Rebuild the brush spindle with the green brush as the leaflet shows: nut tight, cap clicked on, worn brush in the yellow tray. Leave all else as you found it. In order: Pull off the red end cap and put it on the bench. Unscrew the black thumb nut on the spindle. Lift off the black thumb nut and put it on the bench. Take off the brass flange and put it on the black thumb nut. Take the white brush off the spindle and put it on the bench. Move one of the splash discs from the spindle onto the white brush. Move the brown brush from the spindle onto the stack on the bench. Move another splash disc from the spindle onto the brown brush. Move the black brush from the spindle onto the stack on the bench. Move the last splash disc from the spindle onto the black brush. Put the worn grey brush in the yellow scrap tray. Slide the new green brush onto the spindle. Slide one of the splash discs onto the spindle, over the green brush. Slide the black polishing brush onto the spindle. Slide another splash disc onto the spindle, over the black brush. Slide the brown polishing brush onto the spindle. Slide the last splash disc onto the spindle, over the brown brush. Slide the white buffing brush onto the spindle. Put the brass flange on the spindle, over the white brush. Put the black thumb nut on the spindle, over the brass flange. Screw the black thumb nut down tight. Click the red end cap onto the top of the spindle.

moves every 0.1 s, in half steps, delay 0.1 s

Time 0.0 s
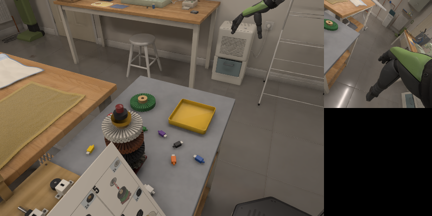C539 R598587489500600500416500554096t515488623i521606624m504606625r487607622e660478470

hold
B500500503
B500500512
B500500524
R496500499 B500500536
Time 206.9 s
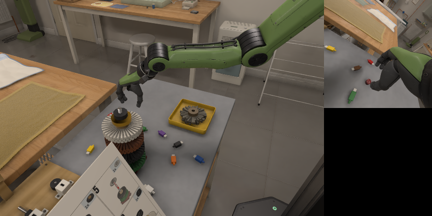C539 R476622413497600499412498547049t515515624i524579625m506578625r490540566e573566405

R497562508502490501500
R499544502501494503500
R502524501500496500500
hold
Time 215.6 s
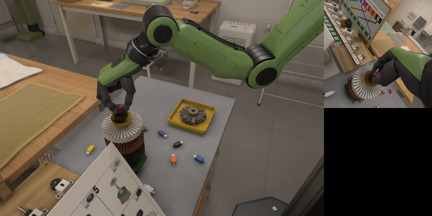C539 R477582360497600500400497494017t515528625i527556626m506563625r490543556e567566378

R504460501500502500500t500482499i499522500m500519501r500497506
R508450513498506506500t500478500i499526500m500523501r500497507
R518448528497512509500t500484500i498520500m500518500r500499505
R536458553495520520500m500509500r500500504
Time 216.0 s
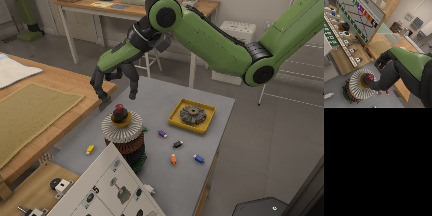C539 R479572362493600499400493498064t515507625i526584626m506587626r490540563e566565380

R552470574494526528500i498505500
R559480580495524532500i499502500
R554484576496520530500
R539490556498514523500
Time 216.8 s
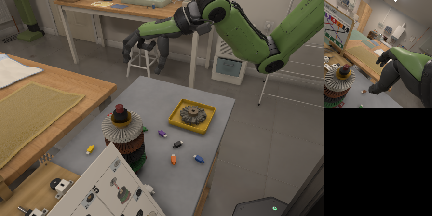C539 R492566383465594498408466519071t515504624i524589626m506590626r490540566e586572405

hold
hold
hold
hold
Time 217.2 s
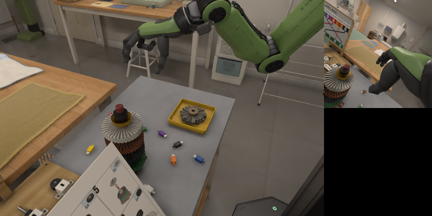C539 R492566383465594498408466519071t515504624i524589626m506590626r490540566e586572406

hold
hold
hold
hold
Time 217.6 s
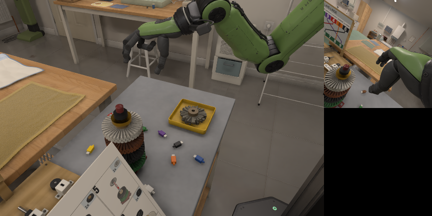C539 R492566383465594498408466519071t515504624i524589626m506590626r490540566e586572406

done
